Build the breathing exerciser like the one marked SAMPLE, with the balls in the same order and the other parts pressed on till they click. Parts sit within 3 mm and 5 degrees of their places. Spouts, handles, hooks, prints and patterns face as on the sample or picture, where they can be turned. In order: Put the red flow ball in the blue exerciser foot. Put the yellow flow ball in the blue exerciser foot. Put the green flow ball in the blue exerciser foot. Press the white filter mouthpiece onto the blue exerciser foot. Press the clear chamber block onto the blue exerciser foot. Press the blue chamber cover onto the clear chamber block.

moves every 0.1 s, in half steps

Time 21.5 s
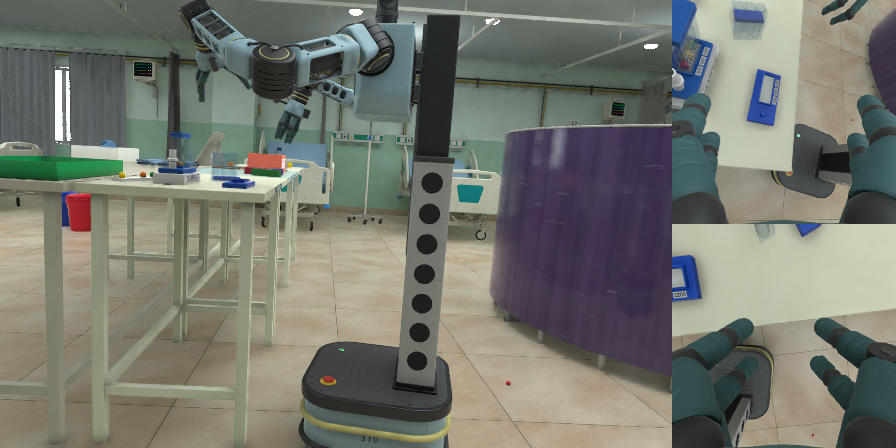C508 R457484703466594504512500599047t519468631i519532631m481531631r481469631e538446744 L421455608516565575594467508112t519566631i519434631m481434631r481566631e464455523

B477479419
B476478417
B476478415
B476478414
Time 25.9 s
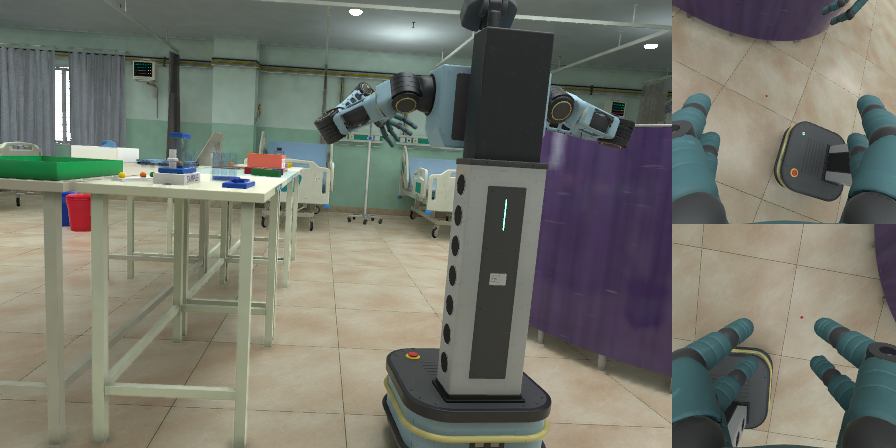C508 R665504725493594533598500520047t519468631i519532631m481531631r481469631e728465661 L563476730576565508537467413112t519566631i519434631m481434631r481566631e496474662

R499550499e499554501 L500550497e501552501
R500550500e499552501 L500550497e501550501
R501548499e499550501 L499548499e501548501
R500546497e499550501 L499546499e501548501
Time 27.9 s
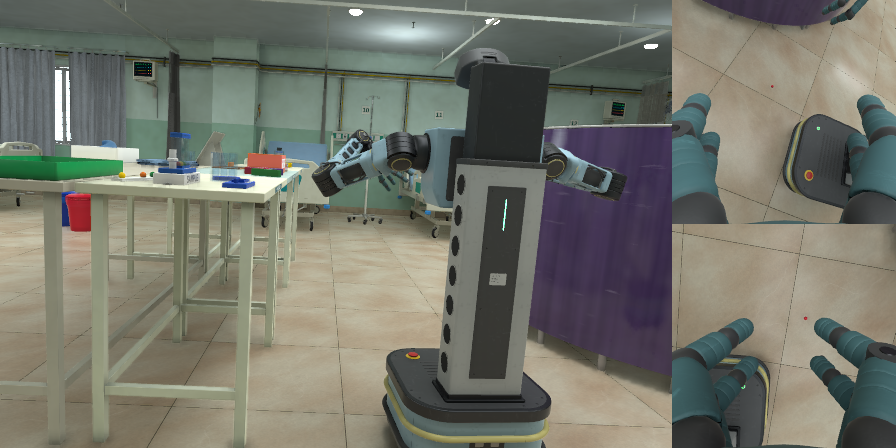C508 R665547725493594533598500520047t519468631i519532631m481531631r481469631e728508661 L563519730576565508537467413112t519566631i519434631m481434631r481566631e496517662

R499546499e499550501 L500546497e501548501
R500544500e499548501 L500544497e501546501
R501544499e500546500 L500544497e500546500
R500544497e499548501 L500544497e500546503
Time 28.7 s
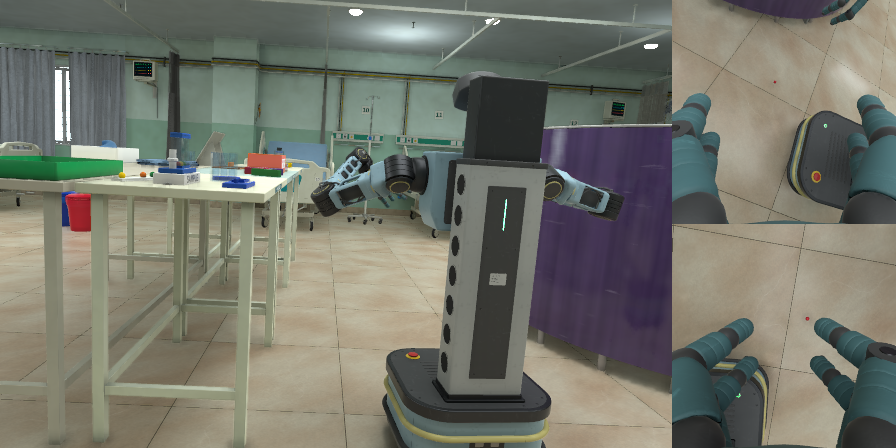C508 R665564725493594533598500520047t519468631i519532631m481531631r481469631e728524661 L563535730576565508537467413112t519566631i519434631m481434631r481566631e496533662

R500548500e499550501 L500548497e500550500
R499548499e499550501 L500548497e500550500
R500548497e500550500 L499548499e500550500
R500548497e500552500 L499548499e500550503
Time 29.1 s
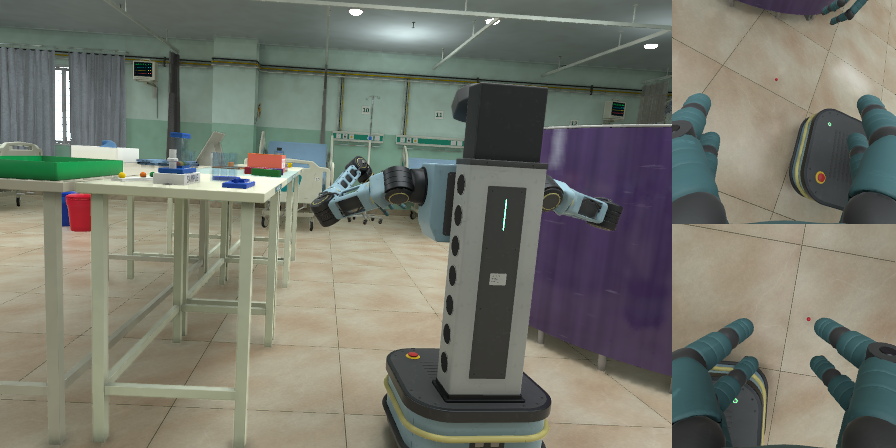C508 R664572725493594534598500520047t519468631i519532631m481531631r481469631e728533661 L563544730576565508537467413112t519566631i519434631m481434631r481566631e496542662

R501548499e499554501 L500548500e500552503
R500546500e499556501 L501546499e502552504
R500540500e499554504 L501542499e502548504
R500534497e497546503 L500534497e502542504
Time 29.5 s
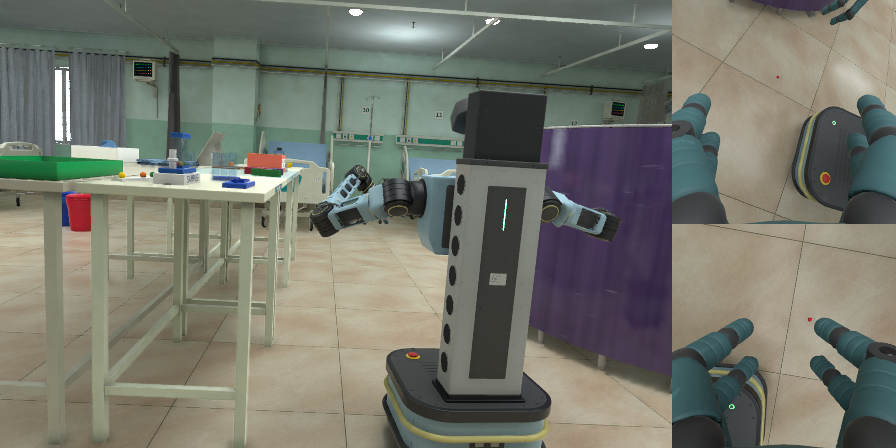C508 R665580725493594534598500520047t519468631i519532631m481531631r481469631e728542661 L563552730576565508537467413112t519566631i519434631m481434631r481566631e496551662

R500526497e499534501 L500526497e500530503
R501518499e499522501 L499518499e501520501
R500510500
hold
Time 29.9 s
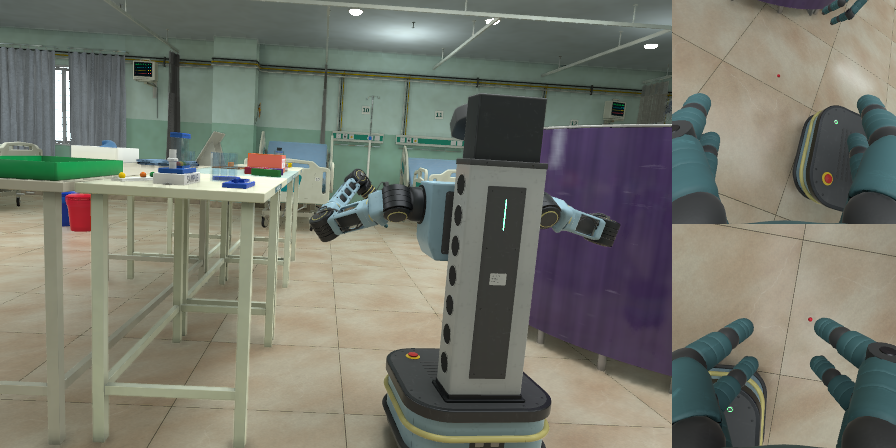C508 R665583725493594534598500520047t519468631i519532631m481531631r481469631e728547662 L563554730576565508537467413112t519566631i519434631m481434631r481566631e496555663

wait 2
R500504497 L501502499
R500512497e500512500 L501512499e500512500
R501526499e500526500 L500526497e500528500
R501542499e500542500 L500544497e500544500
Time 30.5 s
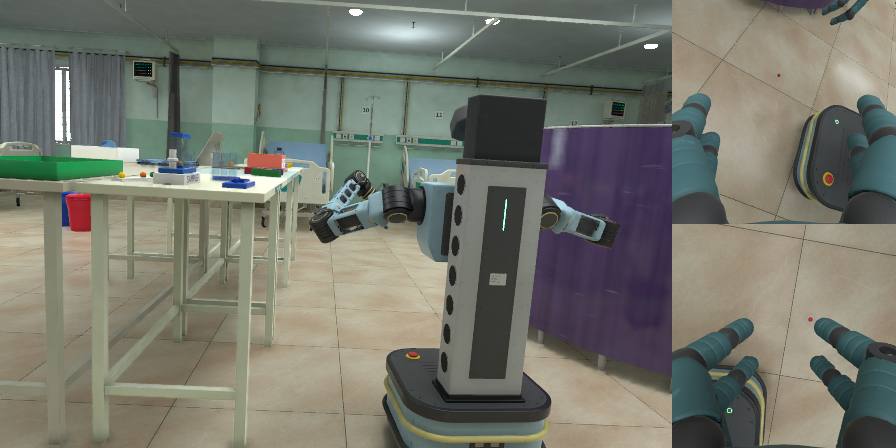C508 R665585725493594534598500520047t519468631i519532631m481531631r481469631e728548661 L563557730576565508537467413112t519566631i519434631m481434631r481566631e496557663

R500556500e500552500 L499556499e501554499
R499562499e500554500 L500562500e500556497
R499560499e500554500 L500558500e500554500
R501556499e500556500 L501556499e500554500
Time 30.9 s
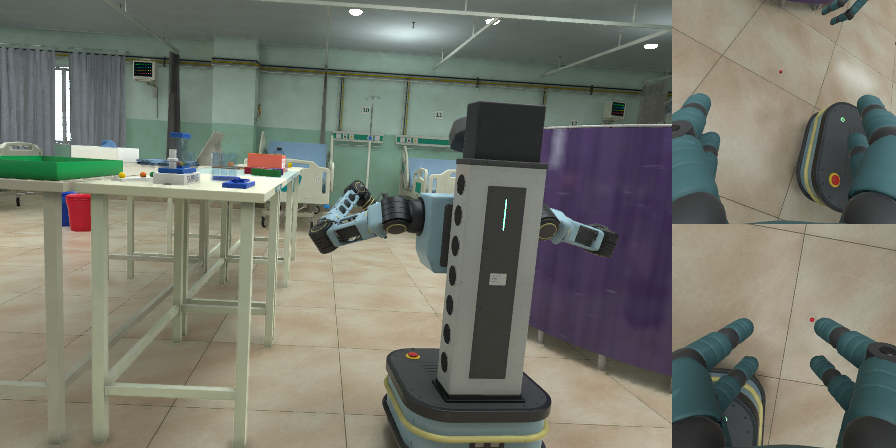C508 R664596725493594533598500520047t519468631i519532631m481531631r481469631e728557661 L563567730576565508537467413112t519566631i519434631m481434631r481566631e496566662

R501554499e500556500 L500554497e500556500
R501554499e500558500 L500554497e501556501
R499552499e499556501 L499552499e501554501
R499550499e499554501 L500550500e501552501
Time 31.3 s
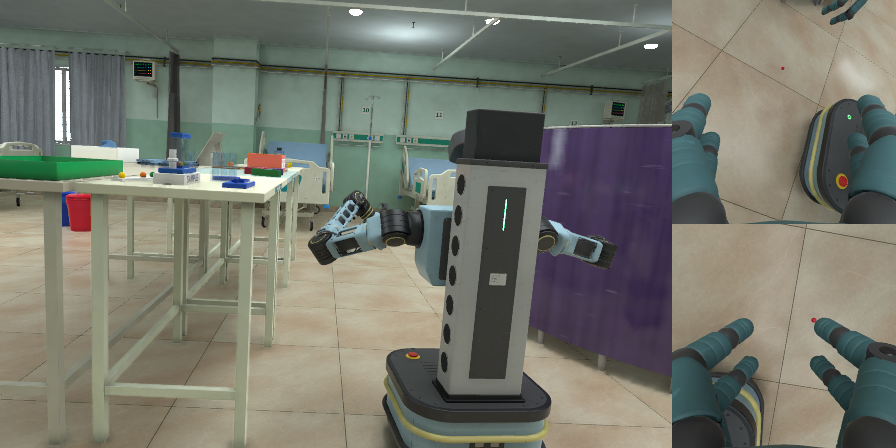C508 R665605725493594533598500520047t519468631i519532631m481531631r481469631e728567661 L563576730576565508537467413112t519566631i519434631m481434631r481566631e496576662

R500548500e499552501 L500548500e501550501
R500542500e499550501 L500544500e500548503
R501532499e499546504 L499532499e500540506
hold
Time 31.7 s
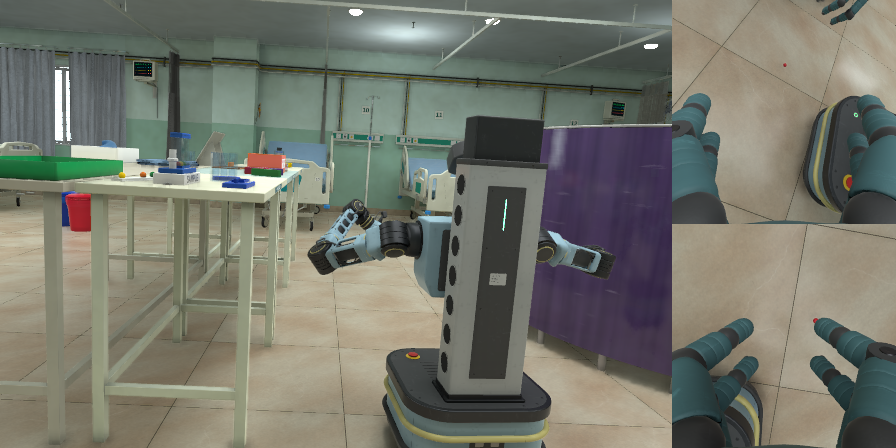C508 R665613725493594533598500520047t519468631i519532631m481531631r481469631e728575661 L563584730576565508537467413112t519566631i519434631m481434631r481566631e496584662

L500504497
hold
L501500499
hold
hold
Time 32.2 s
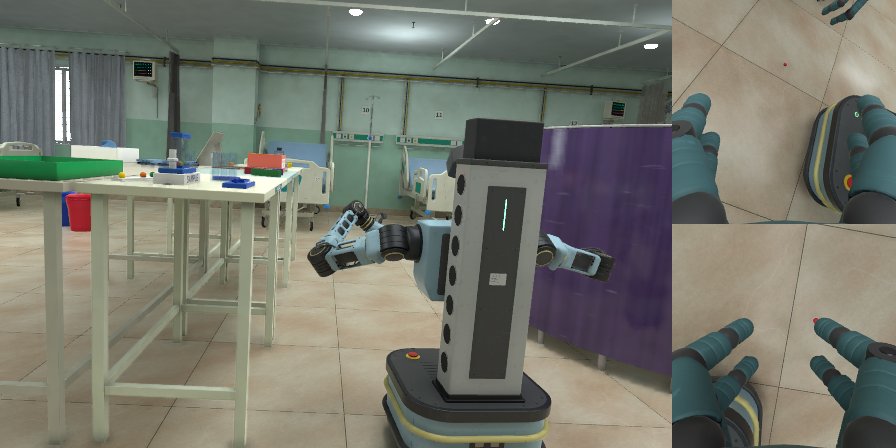C508 R665613725493594534598500520047t519468631i519532631m481531631r481469631e728576661 L563585730576565508537467413112t519566631i519434631m481434631r481566631e496585663

R504512501500502500500t500501500i500499500m500499500r500501500
R510528504500504500500t500506499i500492499m500491498r500509498
R522556509500506500500t500505500i500495500m500496500r500504500
R532578513500510500500t500506498i500491498m500491498r500509498
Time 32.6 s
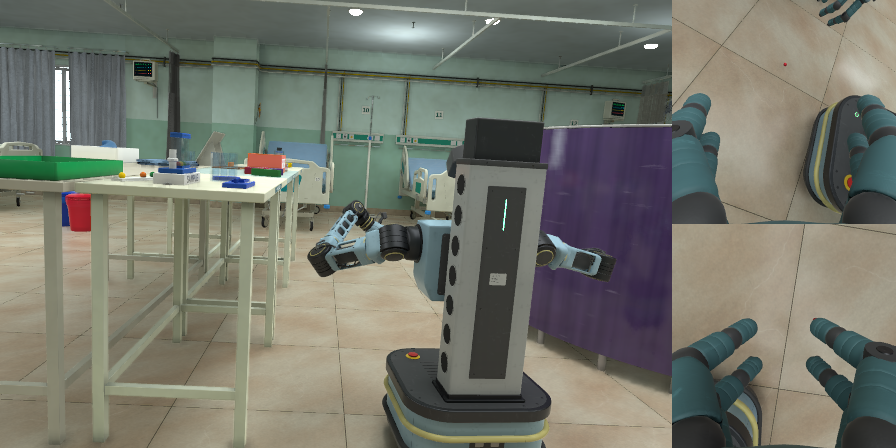C508 R666618726494594533598500518039t519472631i519527631m481527631r481474631e729576660 L563585730576565508537467413112t519566631i519434631m481434631r481566631e496585663

R540602515500512500500t500501500i500500501m500500501r500500501
R547616516500514500500i500501501r500498501
R550624516501514499500t500498501m500503501r500497501
R549626518503514500500i500501500
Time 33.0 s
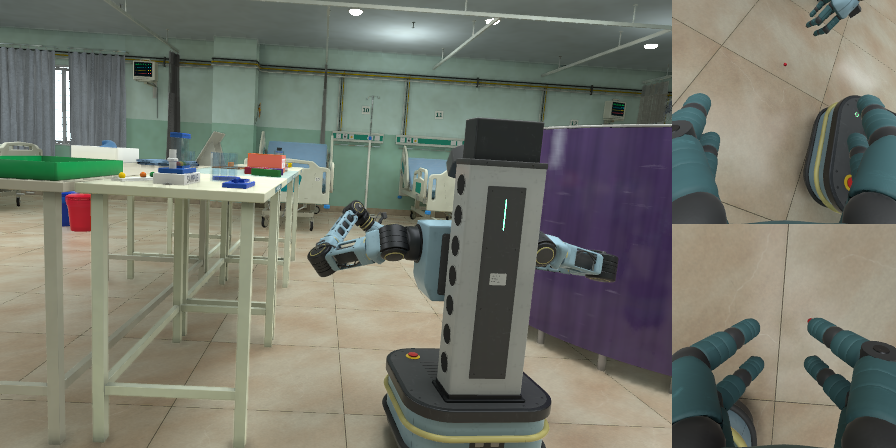C508 R674637729496594533599500510037t519473631i519527631m481526631r481474631e730577657 L563585730576565508537467413112t519566631i519434631m481434631r481566631e496585663

R547628516503514500500
R547628516501516499500
R546630515501516499500
R543630515501516499500
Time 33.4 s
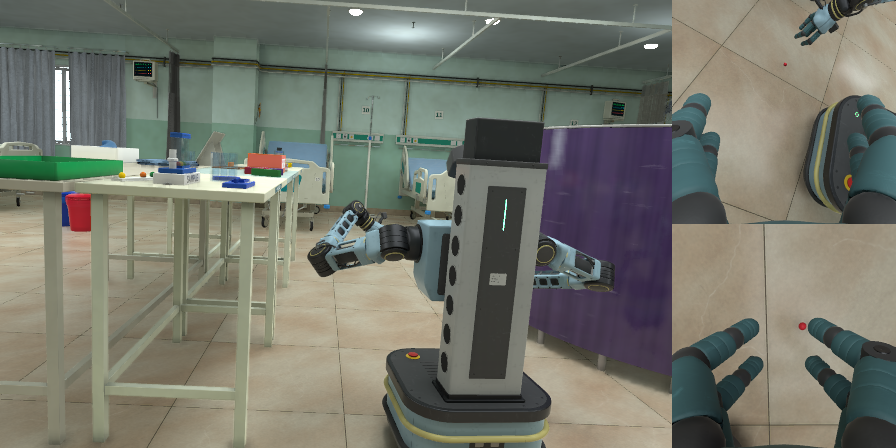C508 R682659732499594534600500501038t519473631i519527631m481527631r481473631e727585656 L563585730576565508537467413112t519566631i519434631m481434631r481566631e496585663

R539632514500516500500
R536630514500516500500
R533626511501514499500
R529620510501512499500
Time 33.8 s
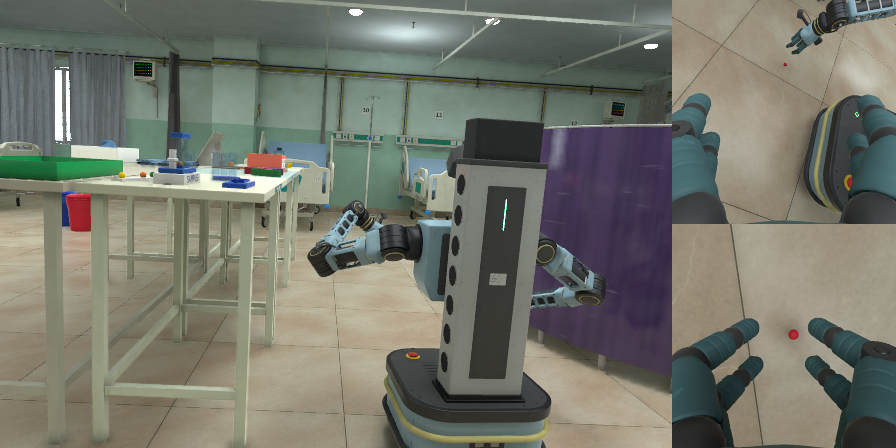C508 R689682735502594533600500492038t519473631i519527631m481527631r481473631e721597656 L563585730576565508537467413112t519566631i519434631m481434631r481566631e496585663

R523608508503510500500
R516596506503508500500
R510578504
R506564503
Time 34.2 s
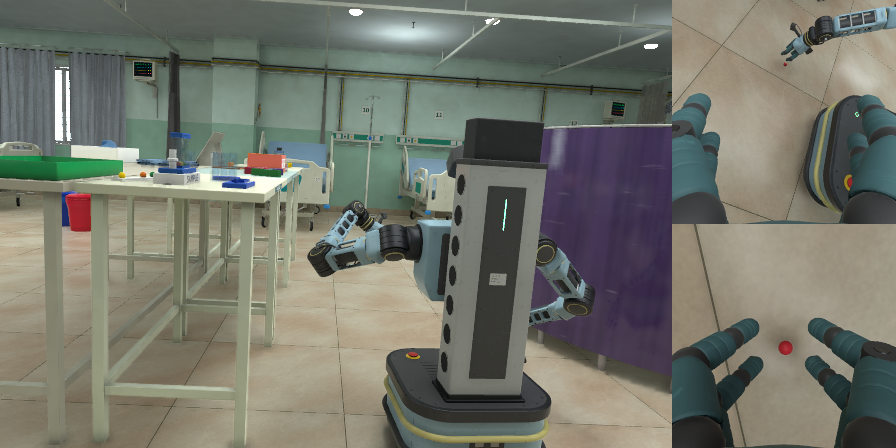C508 R692699736504594534599501487038t519473631i519527631m481527631r481473631e714606658 L563585730576565508537467413112t519566631i519434631m481434631r481566631e496585663

R503546503
R501530501
R500516500
R500506500
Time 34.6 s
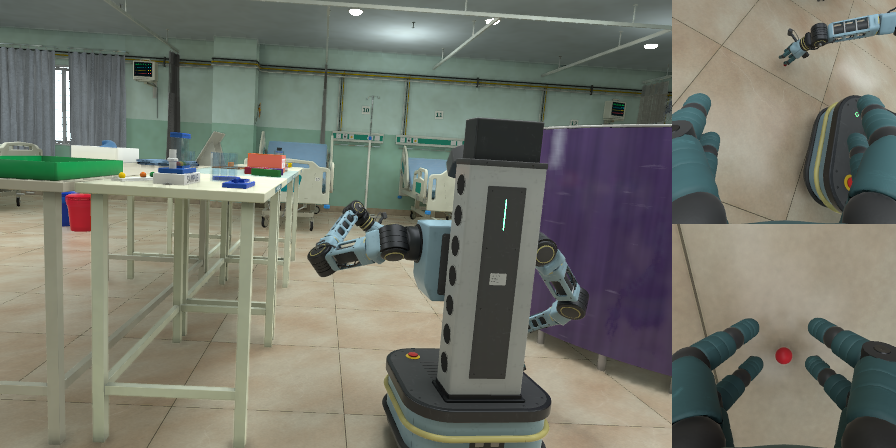C508 R693706736504594534599500487038t519473631i519527631m481527631r481473631e710609659 L563585730576565508537467413112t519566631i519434631m481434631r481566631e496585663

hold
hold
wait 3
R500500503
hold
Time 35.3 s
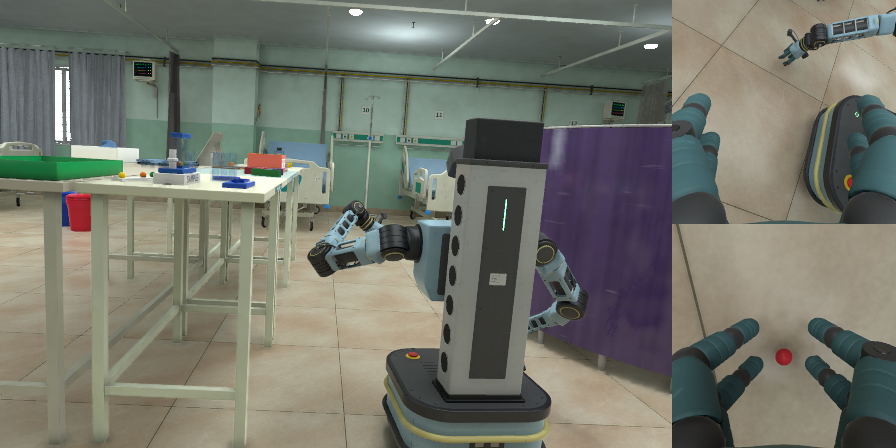C508 R693706737504594534599500487038t519473631i519527631m481527631r481473631e709609659 L563585730576565508537467413112t519566631i519434631m481434631r481566631e496585663

hold
hold
R500510497
R500520497
R498534496
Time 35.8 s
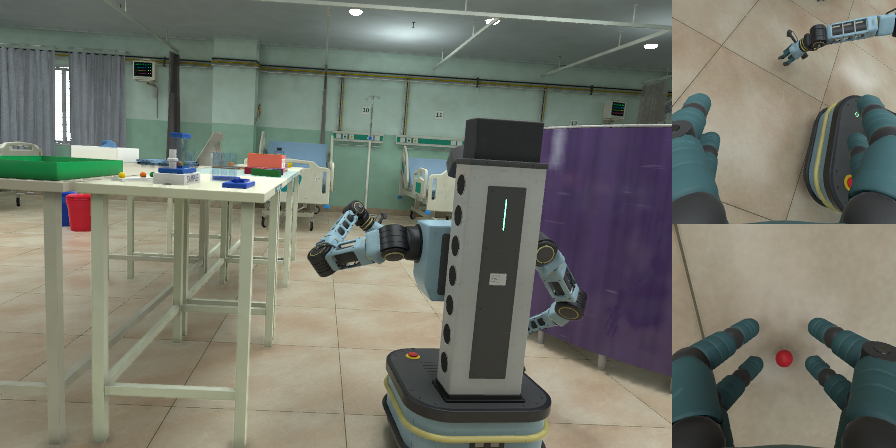C508 R693708737504594534599500487038t519473631i519527631m481527631r481473631e708610660 L563585730576565508537467413112t519566631i519434631m481434631r481566631e496585663

R498540496
R498536496
R500526497
hold
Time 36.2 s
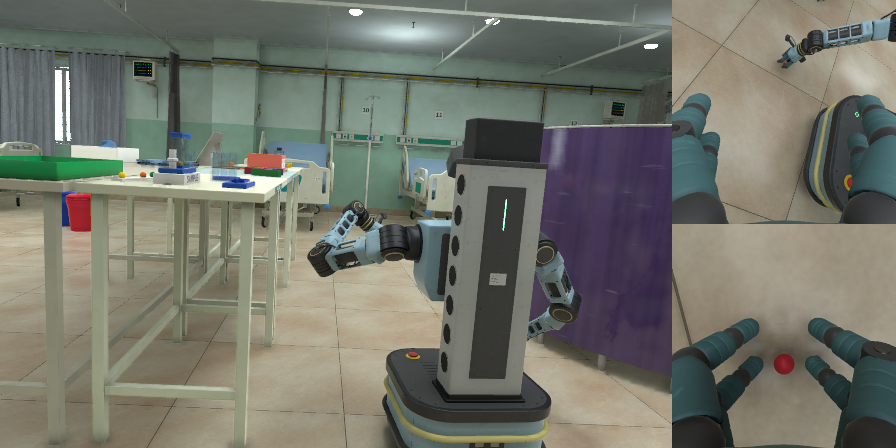C508 R693714736504594534599500487038t519473631i519527631m481527631r481473631e704613661 L563585730576565508537467413112t519566631i519434631m481434631r481566631e496585663

R500506500
hold
hold
hold
Rm500494500r500506500
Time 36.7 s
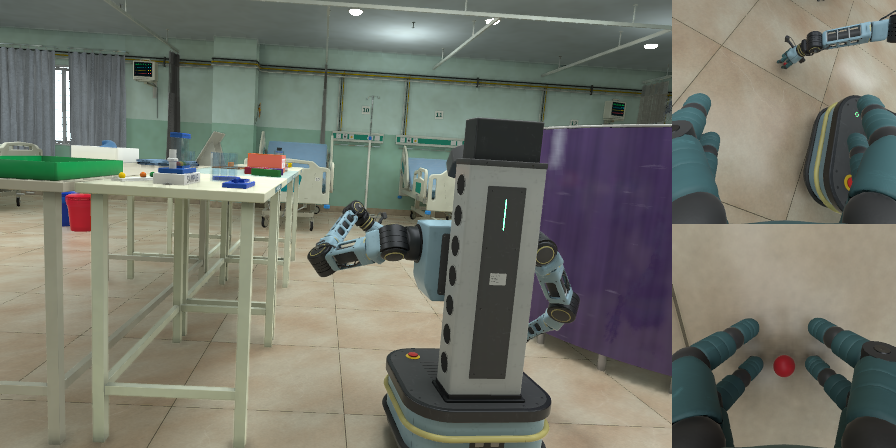C508 R693715736504594534599500487038t519473631i519527631m481527631r481473631e704613661 L563585730576565508537467413112t519566631i519434631m481434631r481566631e496585663

Rm500492499r500508499
Rm500492499r500508499
Rm500492499r500508499
Rm500493499r500507499
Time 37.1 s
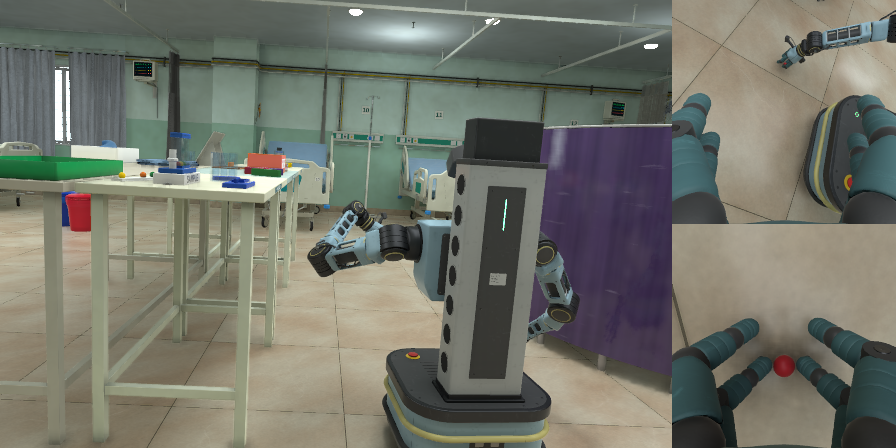C508 R693715736504594534599500487038t519473631i519527631m481518630r481482630e704613661 L563585730576565508537467413112t519566631i519434631m481434631r481566631e496585663

Rm500493499r500507499
Rm500492498r500508498
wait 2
R500488500
R499476499
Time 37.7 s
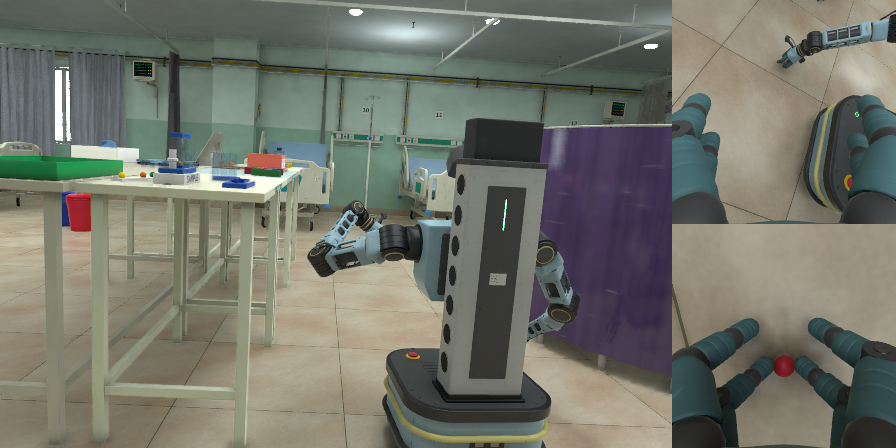C508 R693715736504594534599500487038t519473631i519527631m481516631r481484631e704613661 L563585730576565508537467413112t519566631i519434631m481434631r481566631e496585663

R497456500
R493438499500498500500
R489416498500490500500
R483398495500484500500
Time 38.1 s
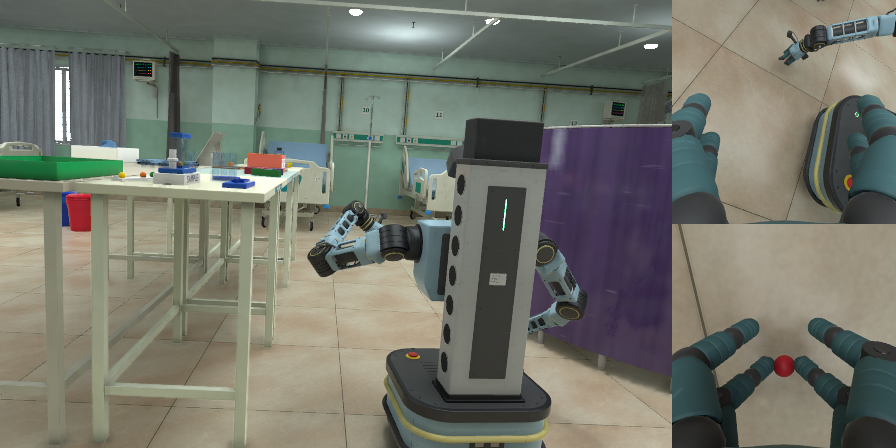C508 R692705736504594535599500488038t519473631i519527631m481516631r481484631e710608659 L563585730576565508537467413112t519566631i519434631m481434631r481566631e496585663

R477382492499478501500
R471372490499474501500
R467368489499472501500
R463368487500472500500
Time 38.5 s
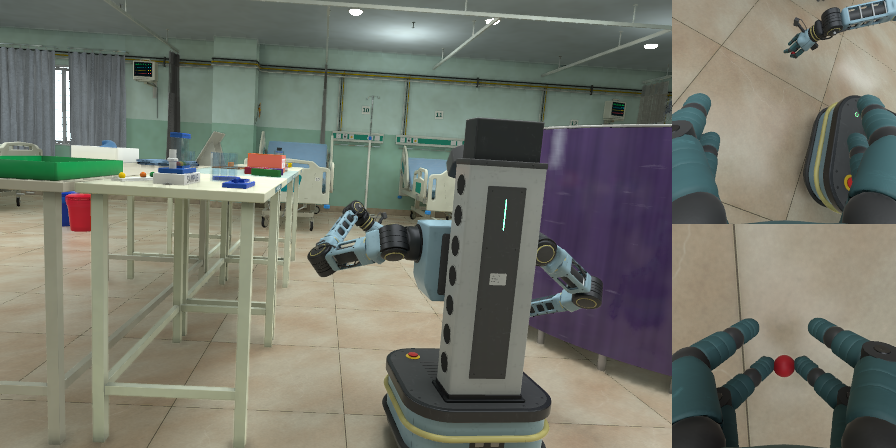C508 R687684734499594535600500502038t519473631i519527631m481516631r481484631e721597656 L563585730576565508537467413112t519566631i519434631m481434631r481566631e496585663

R460368488499472501500
R458368486499472501500
R456368486499472501500
R454370485500472500500
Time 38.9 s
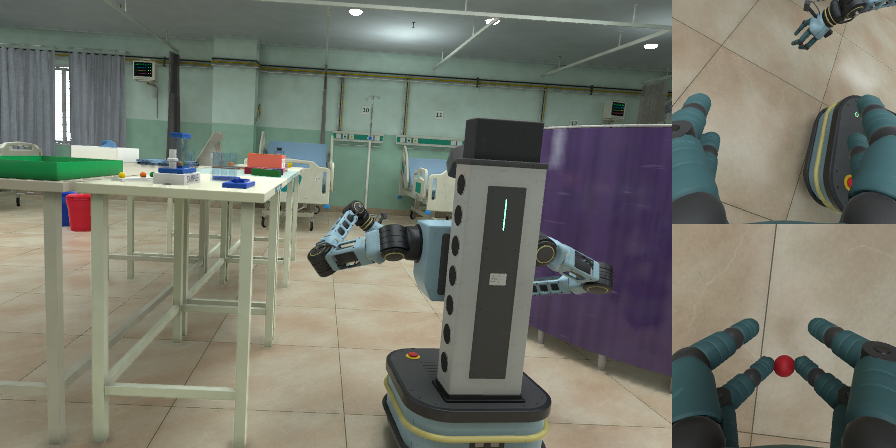C508 R680661732493594534598500519038t519473631i519527631m481516631r481484631e728584656 L563585730576565508537467413112t519566631i519434631m481434631r481566631e496585663

R453370486500472500500
R453372484497472500500
R451372485499472501500
R451374485499472501500
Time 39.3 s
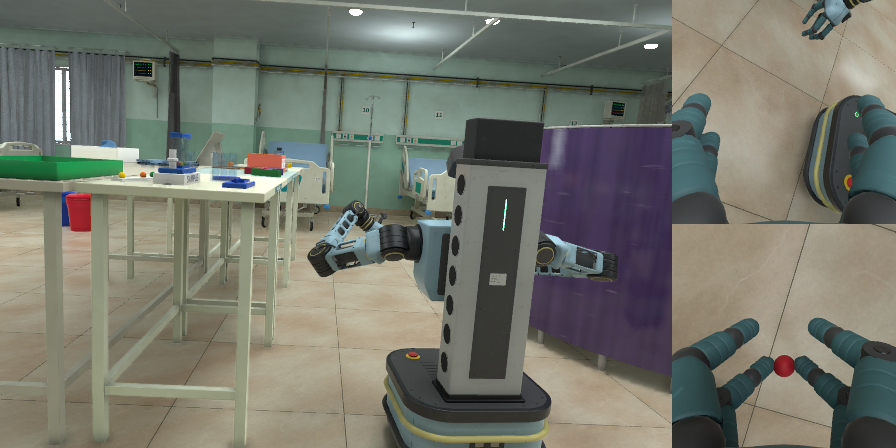C508 R672639730488594533594500534038t519473631i519527631m481516631r481484631e730575657 L563585730576565508537467413112t519566631i519434631m481434631r481566631e496585663

R456384486499474501500
R460396488499478501500
R467412489500482500500
R473428491500484500500
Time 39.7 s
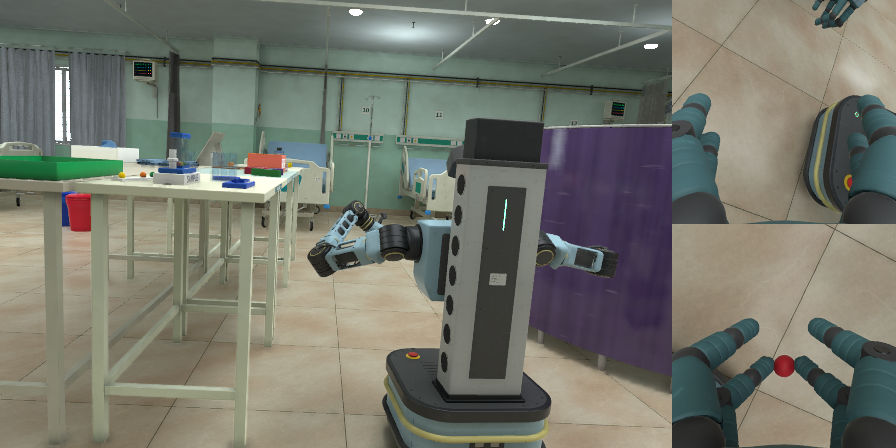C508 R665621727484594530588500547038t519473631i519527631m481516631r481484631e730573659 L563585730576565508537467413112t519566631i519434631m481434631r481566631e496585663

R480448495500488500500
R486464498499492501500
hold
hold
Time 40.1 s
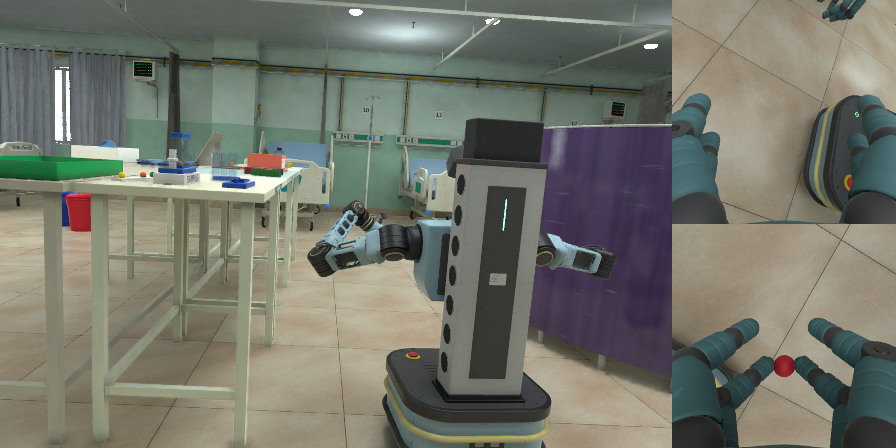C508 R662614727482594529586500552038t519473631i519527631m481516631r481484631e729574661 L563585730576565508537467413112t519566631i519434631m481434631r481566631e496585663

R499498499
hold
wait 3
R501494499 L499496499
R501488499e499494499 L499490499e501492501
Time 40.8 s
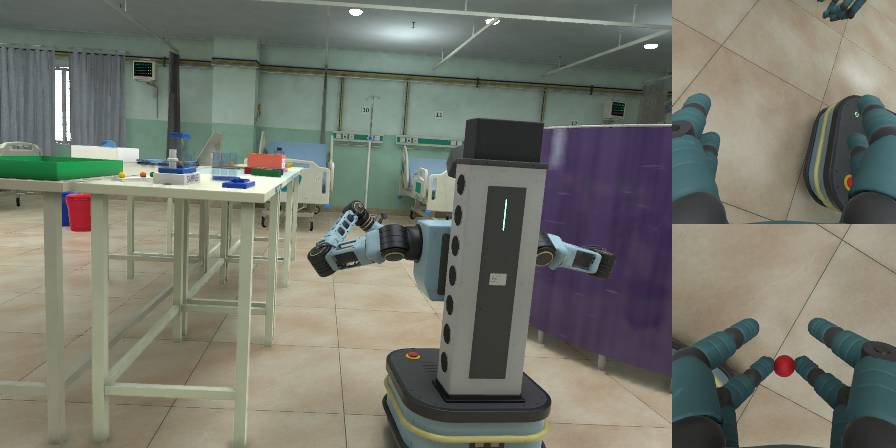C508 R662613726482594529585501552038t519473631i519527631m481516631r481484631e729574661 L563584730576565508537467413112t519566631i519434631m481434631r481566631e496585663

R500482500e497486500 L499482499e503482500
R499474499e499476501 L501474499e503474500
R499466499e499468501 L501466499e500466500
R501458499e500460500 L501458499e500460500
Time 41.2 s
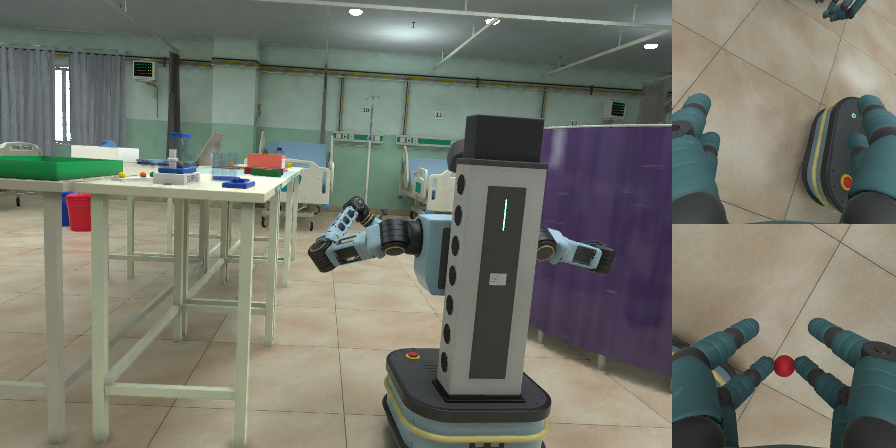C508 R661609726482594529585501552038t519473631i519527631m481516631r481484631e729571661 L563580730576565508537467413112t519566631i519434631m481434631r481566631e496581663

R501450499e500454500 L499450499e500452500
R501444499e499450501 L499444499e501446501
R500438500e499446504 L499436499e502442504
R499436499e499448504 L501436499e502442504
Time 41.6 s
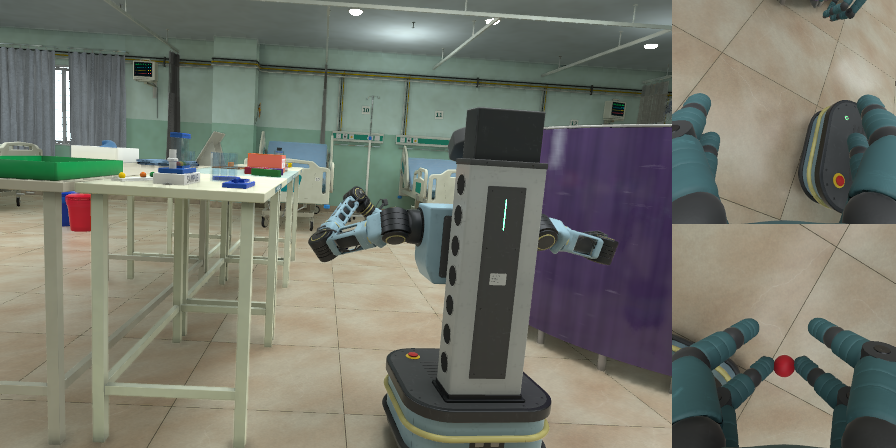C508 R662599727482594529585500552038t519473631i519527631m481516631r481484631e729562661 L563570730576565508537467413112t519566631i519434631m481434631r481566631e496572663

R499438499e500448503 L501438499e502444504
R499444499e499450501 L501444499e501448501
R500444500e499448501 L499444499e501446501
R501446499e500446500 L499446499e500446500
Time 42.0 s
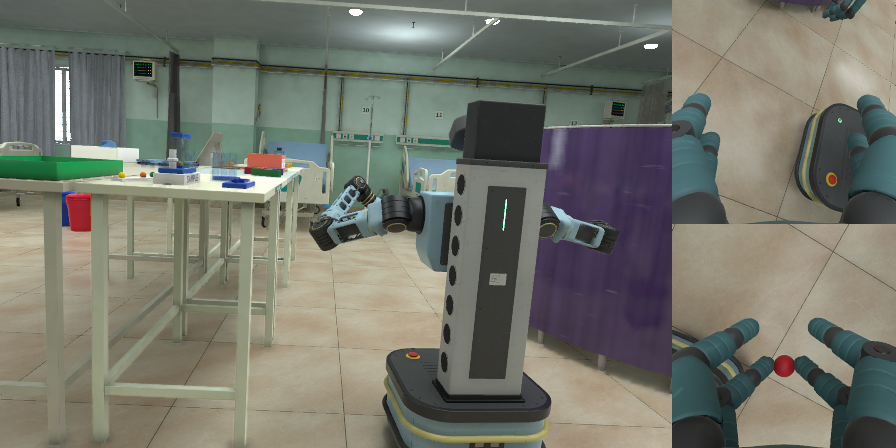C508 R662589727482594529585500552038t519473631i519527631m481516631r481484631e728553662 L563560730576565508537467413112t519566631i519434631m481434631r481566631e496563663

R501446499e500448500 L499444499e501446501
R500446497e500448500 L501444499e501446501
R499444499e499448501 L501444499e501446501
R499446499e499446501 L501446499e500446500
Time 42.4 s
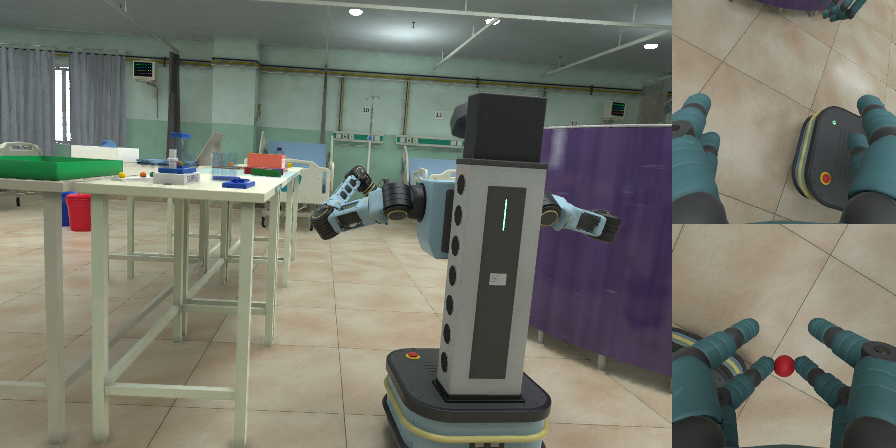C508 R662579726482594529585500552038t519473631i519527631m481516631r481484631e729543662 L563550730576565508537467413112t519566631i519434631m481434631r481566631e496553663

R500444500e499446501 L499446499e500446500
R501444499e500446500 L499444499e500446500
R501444499e500448500 L499444499e500446500
R500448497e500448500 L501446499e500448500
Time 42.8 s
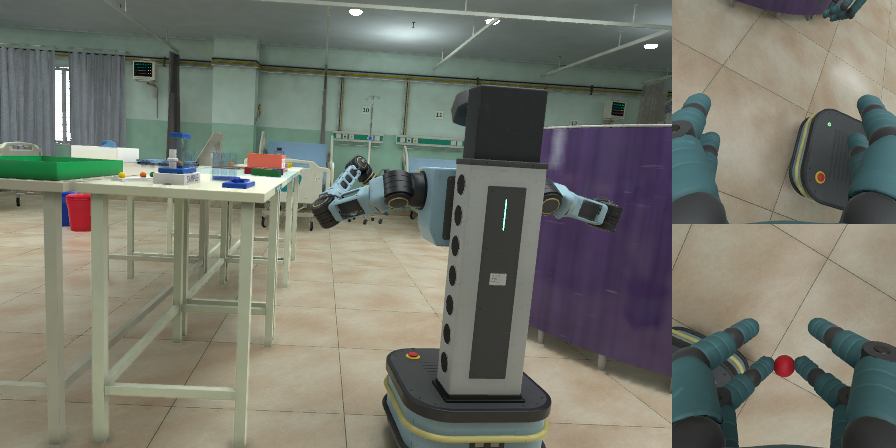C508 R662570727482594529585500552038t519473631i519527631m481516631r481484631e729534662 L563541730576565508537467413112t519566631i519434631m481434631r481566631e496544663

R499450499e499450501 L501450499e500448500
R500446500e499448501 L501446499e501448501
R500446500e499448501 L499446499e500448500
R501446499e500448500 L499448499e501448501
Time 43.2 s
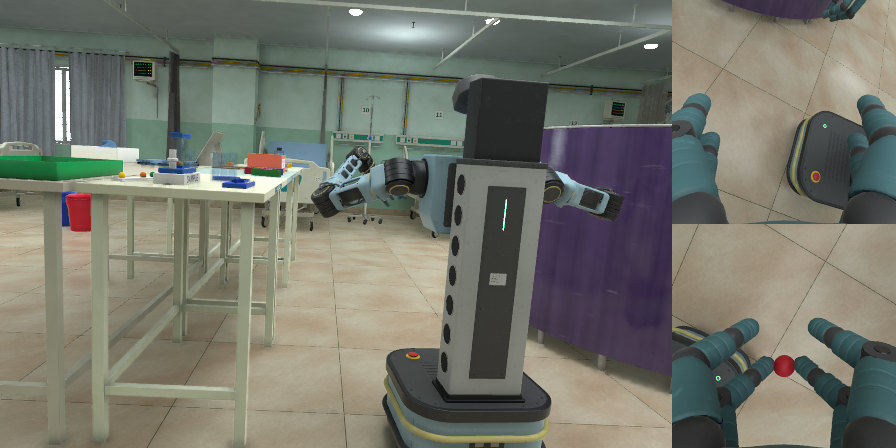C508 R662561727482594529585501552038t519473631i519527631m481516631r481484631e729524662 L563532730576565508537467413112t519566631i519434631m481434631r481566631e496534663

R500446497e500450500 L499446499e500448500
R500446497e499450501 L500446497e501448501
R500444497e499450501 L500444497e501446501
R500444500e499448501 L500444497e501446501
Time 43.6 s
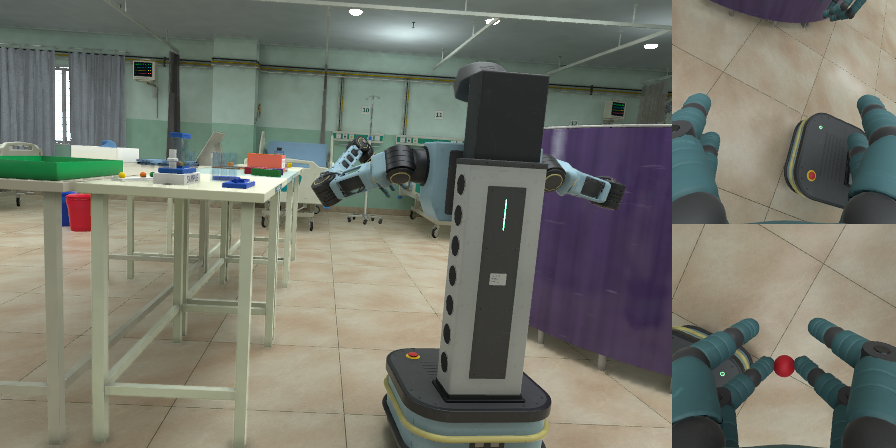C508 R662551726482594529585500552038t519473631i519527631m481516631r481484631e729515662 L563523730576565508537467413112t519566631i519434631m481434631r481566631e496525663

R500442500e499446501 L501442499e501444501
R500442500e499444501 L501442499e501444501
R500444497e500444500 L500444500e500444500
R500446497e500446500 L499446499e500446500
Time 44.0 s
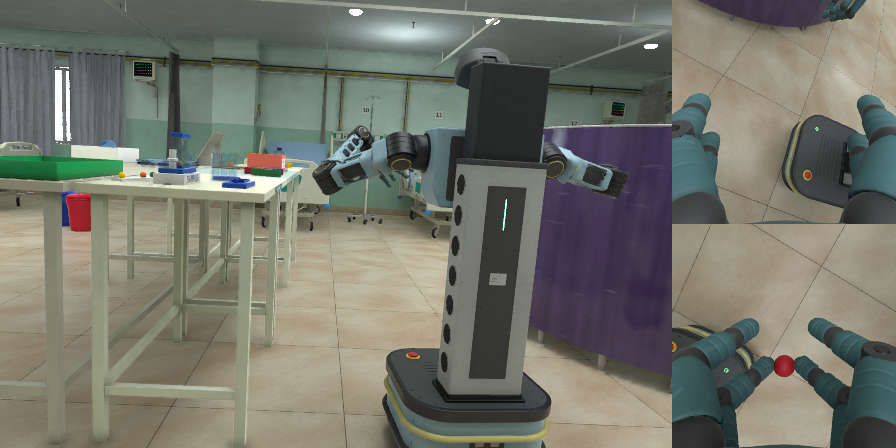C508 R662542727482594529585500552038t519473631i519527631m481516631r481484631e729505662 L563513730576565508537467413112t519566631i519434631m481434631r481566631e496515663

R500448497e500448500 L499448499e500446500
R500446497e499448501 L500446497e500446500
R500444497e499448501 L500444497e501446501
R501442499e499448501 L500442497e501444501
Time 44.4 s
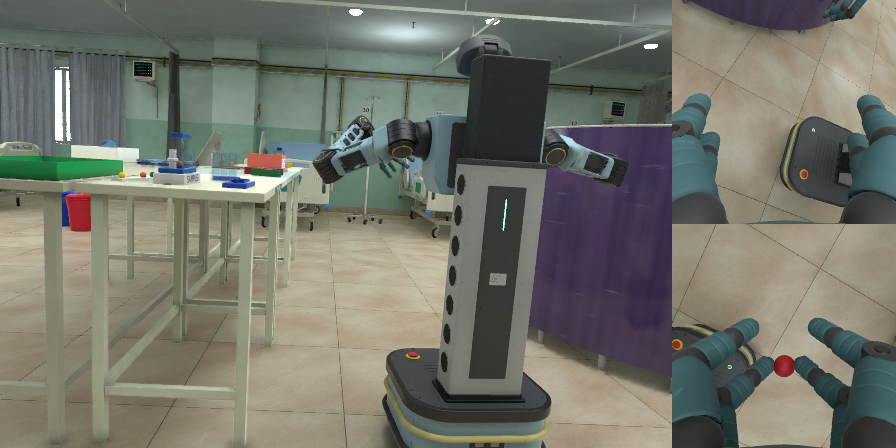C508 R662532726482594529585500552038t519473631i519527631m481516631r481484631e729496662 L563504730576565508537467413112t519566631i519434631m481434631r481566631e496506663

R500442500e499446501 L500442497e501444501
R500442500e499446501 L501442499e501444501
R499442499e499444501 L500442500e501444501
R500444497e500444500 L499444499e501444501
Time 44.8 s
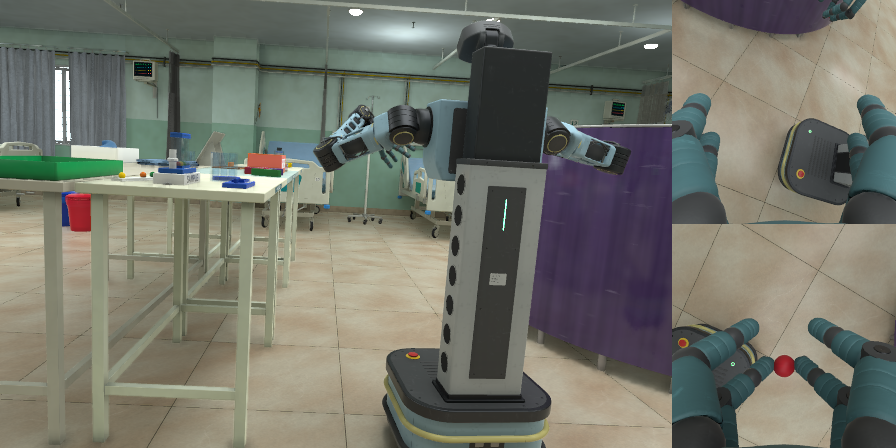C508 R662523727482594529585501552038t519473631i519527631m481516631r481484631e729486662 L563494730576565508537467413112t519566631i519434631m481434631r481566631e496496663

R500448497e500446500 L499450499e499446499
R500456497e500450500 L500456497e500450497
R500464497e500458500 L500464497e500460497
R501472499e500470500 L500472497e501470499
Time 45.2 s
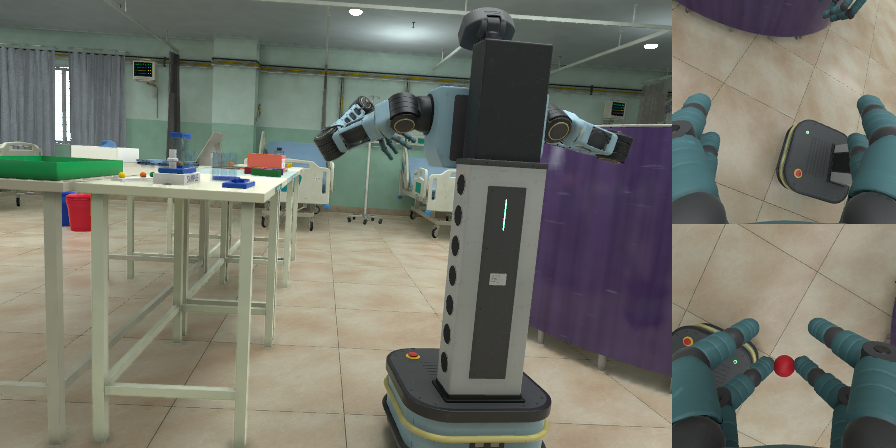C508 R662515726482594529585501552038t519473631i519527631m481516631r481484631e729477661 L563486730576565508537467413112t519566631i519434631m481434631r481566631e496487663

R501480499e499482501 L500482497e501482501
Le501490501
hold
hold
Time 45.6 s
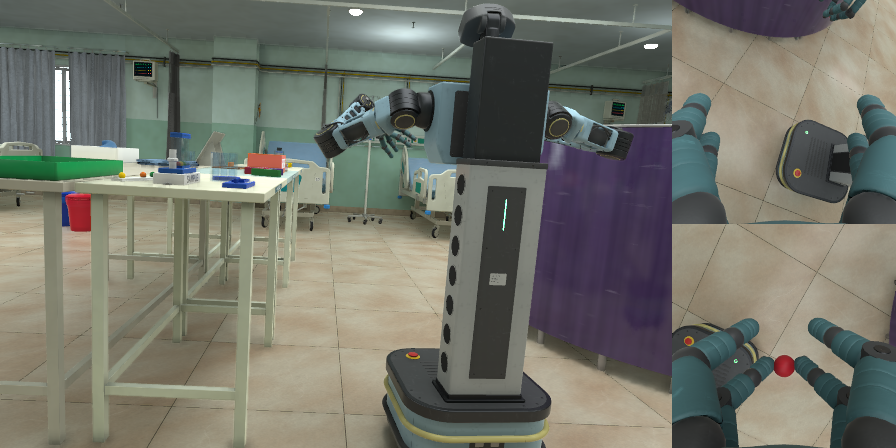C508 R662514727482594529585501552038t519473631i519527631m481516631r481484631e729474661 L563485730576565508537467413112t519566631i519434631m481434631r481566631e496485662

hold
L499496499
R499490499 L499490499
R499478499e497486503 L500478497e500480503
R499462499e499466501 L501462499e501464501
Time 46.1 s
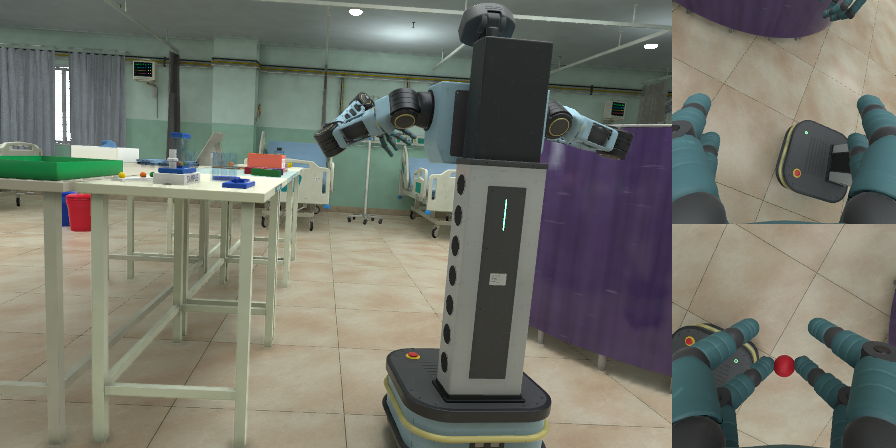C508 R662512727482594529585500552038t519473631i519527631m481516631r481484631e729474661 L563483730576565508537467413112t519566631i519434631m481434631r481566631e496484663

R500446497e499450501 L500446497e501448501
R501434496e499446501 L500434497e502440504
R501434499e499446504 L500434497e502440504
R501438499e499448504 L500436497e502442504
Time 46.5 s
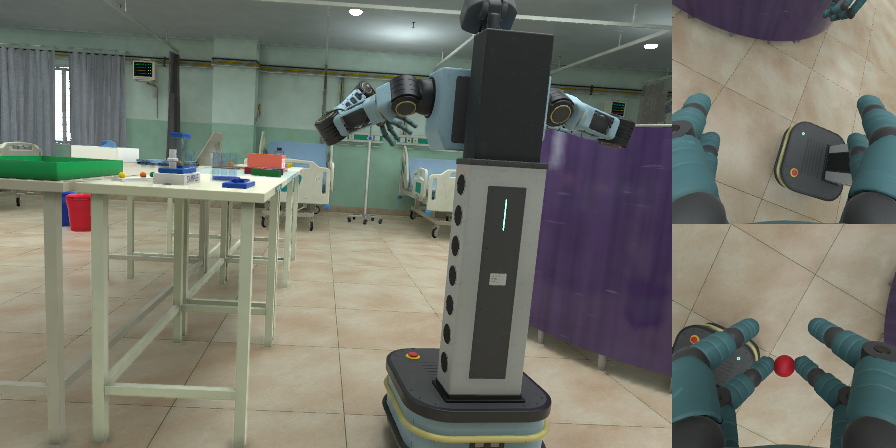C508 R662501727482594529585500552038t519473631i519527631m481516631r481484631e729464661 L563472730576565508537467413112t519566631i519434631m481434631r481566631e496475663

R500444500e499450501 L501444499e502446504
R500446497e499450501 L499444499e501446501
R500446497e499448501 L499446499e501446501
R500446497e499446501 L500446497e501446501
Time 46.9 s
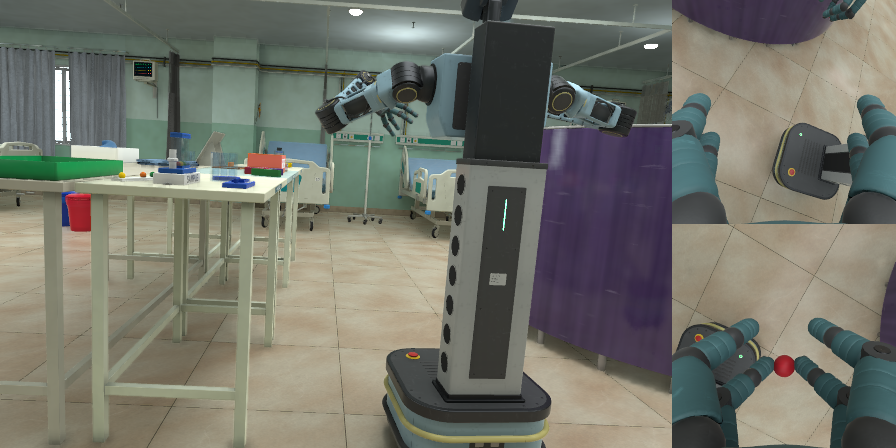C508 R662492727482594529585500552038t519473631i519527631m481516631r481484631e729455662 L563463730576565508537467413112t519566631i519434631m481434631r481566631e496465663

R500446497e499446501 L500446497e501446501
R500452497e500448500 L500452497e501448499
R500464497e500456500 L500464497e500458497
hold
